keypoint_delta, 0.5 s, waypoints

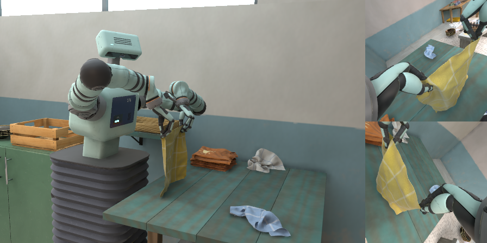R -70 268 1288, -17 98 1, 98 17 -6, 0, tips 11 39 104, 19 40 105, 3 37 105. L 6 280 1463, -29 93 -21, -81 -12 58, 0, tips 12 -37 104, 18 -42 105, 3 -38 104. Base. Camera 1324, 0 16 99, 100 -3 0

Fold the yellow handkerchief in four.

R533527487485496502485498501t508537476i494474483m502488492 L532526482489497516496501510t507463475i495527483m502511492 B500500500
